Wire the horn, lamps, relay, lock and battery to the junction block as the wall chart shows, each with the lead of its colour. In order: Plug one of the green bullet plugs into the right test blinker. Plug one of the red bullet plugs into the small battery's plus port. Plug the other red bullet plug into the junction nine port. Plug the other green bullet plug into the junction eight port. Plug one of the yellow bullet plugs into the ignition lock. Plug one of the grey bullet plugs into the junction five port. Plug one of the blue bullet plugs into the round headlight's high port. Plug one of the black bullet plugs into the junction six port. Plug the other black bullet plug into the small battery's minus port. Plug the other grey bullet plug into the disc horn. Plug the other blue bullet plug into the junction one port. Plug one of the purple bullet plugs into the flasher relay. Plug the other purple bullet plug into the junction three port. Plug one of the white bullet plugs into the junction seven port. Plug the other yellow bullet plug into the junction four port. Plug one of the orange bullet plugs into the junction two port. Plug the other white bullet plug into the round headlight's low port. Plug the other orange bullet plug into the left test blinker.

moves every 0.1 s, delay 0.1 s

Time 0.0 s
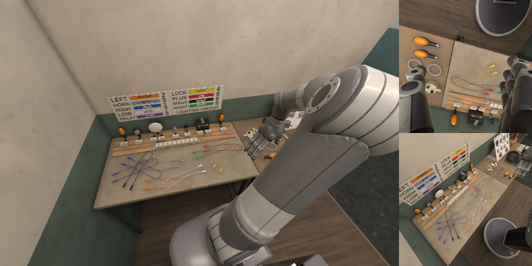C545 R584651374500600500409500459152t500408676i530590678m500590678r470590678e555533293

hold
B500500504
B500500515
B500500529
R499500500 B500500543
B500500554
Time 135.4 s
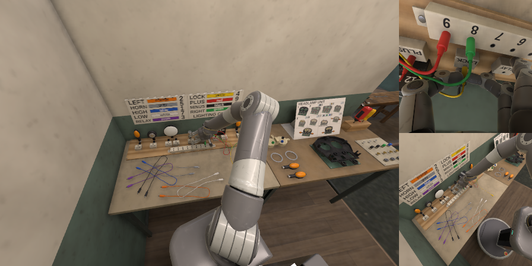C545 R505708447484584552406503467004t500484659i530595677m500511661r470595676e550577355

R500511499
R500510499
R500509499
hold
hold
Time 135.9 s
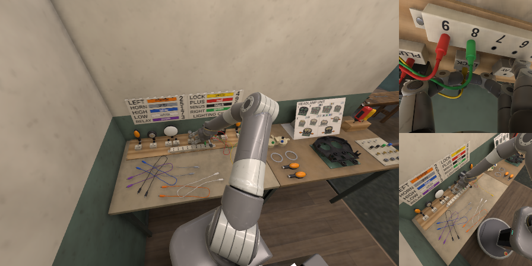C545 R505710447484584551405502467004t500484659i530594677m500511661r470595676e551578356

R499504499
R499500499
hold
R499500499
hold
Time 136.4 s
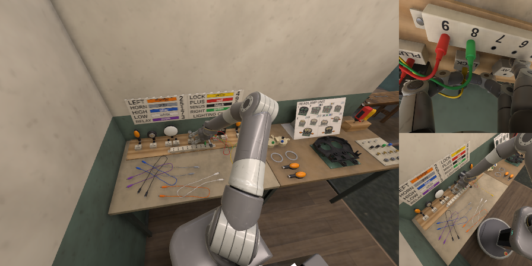C545 R505710447484585551405502468004t500484660i530593677m500511661r470595676e550578355

hold
Rt500516489i500502499m500476484r500503499
Rt500508494i500511494m500488491r500514492
Rt500499498i500524486m500502497r500523486
Rt500495499m500508499r500519488
Rt500494499i500525484m500508499r500516489
Ri500520485m500507501r500510492
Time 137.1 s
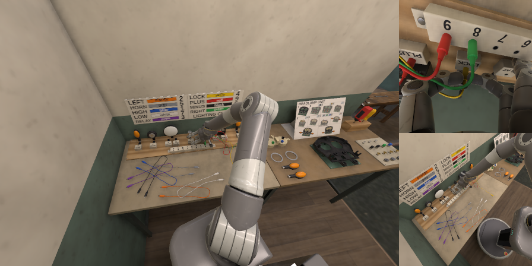C545 R506710447485584551405502468007t500483658i530605672m500513659r470614665e550578355

Rt500498500i500520484m500502501r500507494
R497500496i500521483
R498499494i500518484m500499500r500503497
R500496491i500517483
R502489488500497498500i500510490
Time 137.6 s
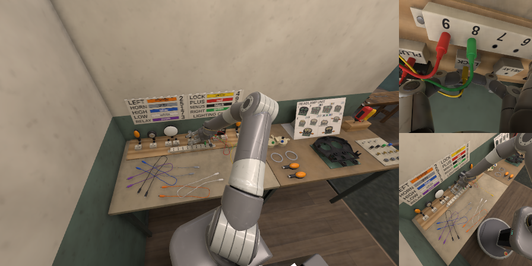C545 R505710447485585551405502468017t500479658i530625657m500519660r470622659e550578355

R503480483499496494500i500498502
R500477477497495489500i500496504
R495477475495493484500i500494506e470468486
R492478475494491481500
R489480473491488478500i500498502
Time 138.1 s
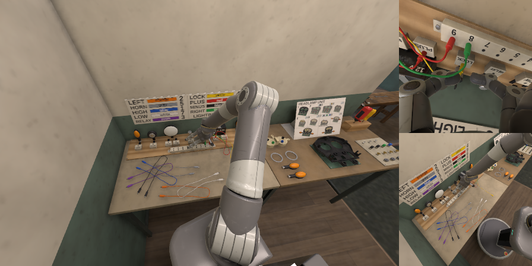C545 R506700437494588547410516460017t500479658i530627654m500519660r470622659e542564348

R486481470488486474500
R483485468486485472500i500499501
R482490469484485471500
R483495470482485472500
R482499470481485473500
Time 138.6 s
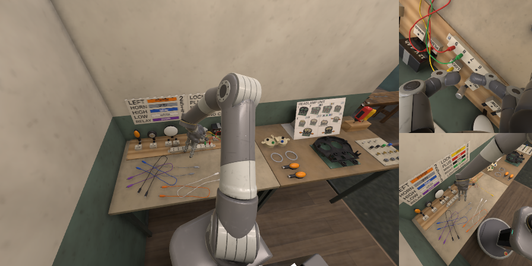C545 R499691420527591531439541432017t500479658i530625657m500519660r470622659e524557345

R482505470479485473500
R483510470478486474500e452530515
R484516471478488476500e453536514
R485521471478489477500e450541512
R485526471477490479500
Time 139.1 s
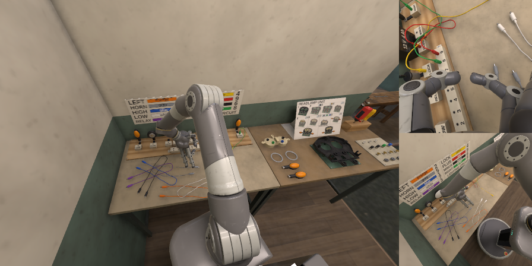C545 R491693403562578510481527406017t500479658i530625657m500519660r470622659e500569351

R485530473477491481500
R490531478480493484500
R494529482484495487500
R498523488489496491500
R501516494493498494500
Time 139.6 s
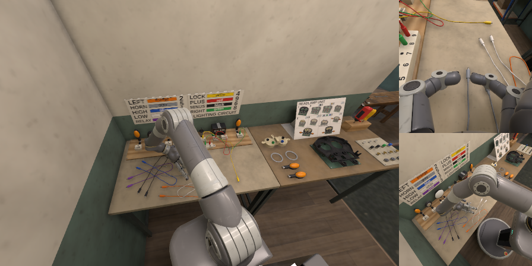C545 R486708390584554494500490400017t500479658i530625657m500519660r470622659e476594354

R502508498
R501503499
R500500500500500500500
hold
R500500500
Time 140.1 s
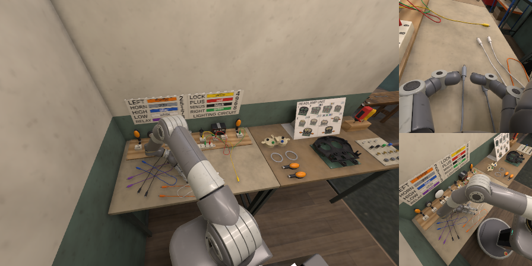C545 R486713388587549493501484401017t500479658i530625657m500519660r470622659e473601355

hold
R505503499
R509508498
R512512498500501500500
R512514498
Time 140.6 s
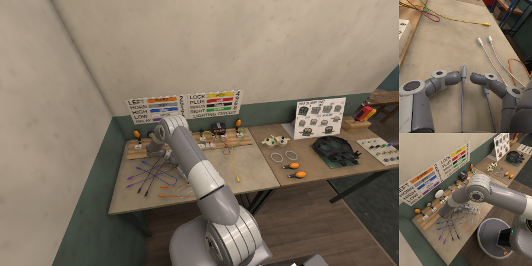C545 R488715387587549492501484401017t500479658i530625657m500519660r470622659e473601355

R508513499500501501500e507508506
R504509499e505507505
R502506500e502504502
R501505500t500503500m500497500r500503498e499505501
R500504500t500505500m500495500e500504501
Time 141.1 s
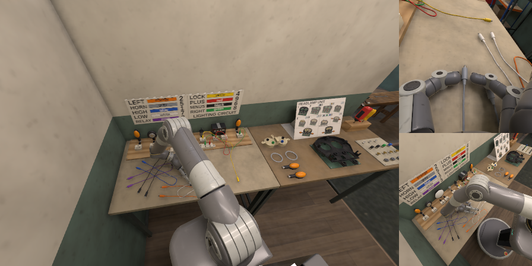C545 R492720387586550491499484401016t500479658i530625657m500519660r470623659e476605358

Rm500495500
Rt500505500m500495500
Rm500495500
Rt500504500m500495500
Rt500504500m500500499
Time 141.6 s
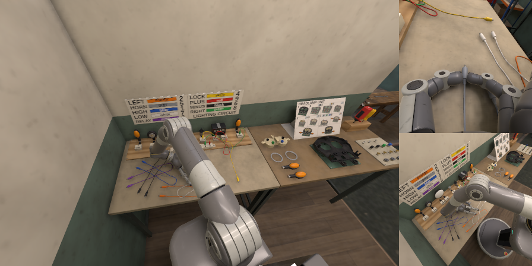C545 R491721388586550492499485401005t500484658i530625657m500512660r470625657e476605358

Rt500504497i500498502m500492496r500498502
R501503498499500499500t500510494i500493506m500483490r500494505
Rt500515490i500493506m500475484r500493506
Rt500516490i500492506m500475483r500493506
R501501499t500517489i500492506m500474482r500492506
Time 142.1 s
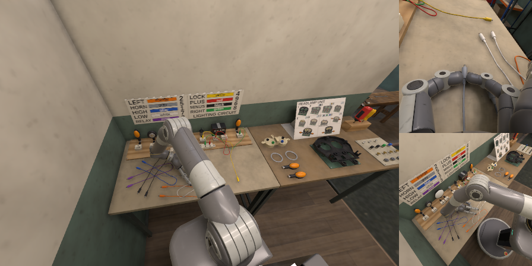C545 R491720388586550491499484401004t500484659i530619662m500511661r470623658e476605358

R501498499i500492506
R501492499i500492505r500492506
R501485500i500492505r500492506
R500481500t500517489i500492505m500475483r500492505
R500480500t500514491i500492505m500480487r500492505
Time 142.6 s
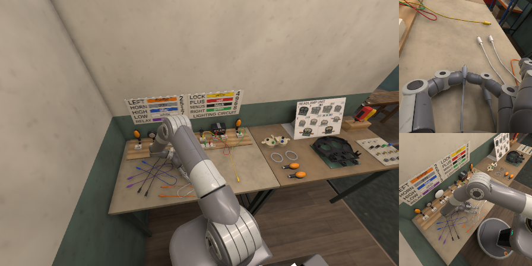C545 R492716387586550491499484401004t500484659i530607670m500511661r470613666e476602357

R500484500t500510494i500492505m500485491r500492505
R500489500t500509494i500493503m500486492r500492505
R500495500i500496502r500492505
Rr500491504
R500500500i500497501r500492504
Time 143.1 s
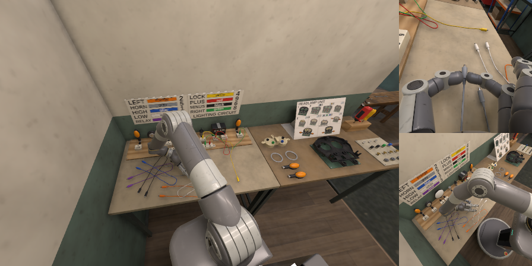C545 R492710387586550491499484401004t500484659i530597676m500511661r470601673e477596355

Ri500498500
hold
hold
hold
hold
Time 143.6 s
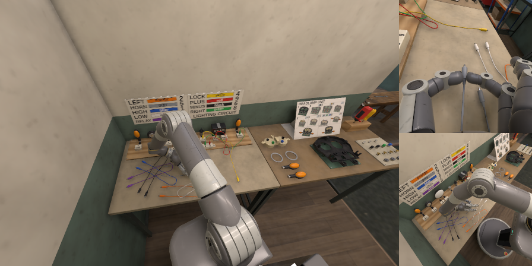C545 R492710387586549491499484401004t500484659i530595676m500511661r470594676e477596355

hold
R500495503500502504500
R500490507501504509500
R500487515503507516500t500510494m500485491
R498488522504510523500t500509495i500499501m500486492e549471509
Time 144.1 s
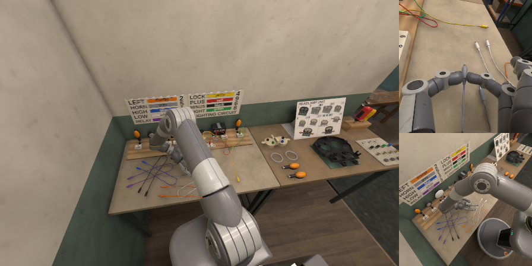C545 R491707389581558488497485401004t500484659i530595676m500511661r470594676e481592356

R498488526504511527500t500511494m500484490e559471508
R499489528505512529500t500512492m500481488e563474505
R499490529506512530500t500514491m500479486e566478502
R499491530507512531500t500515490m500477484
R499491531508512532500t500516489m500475482
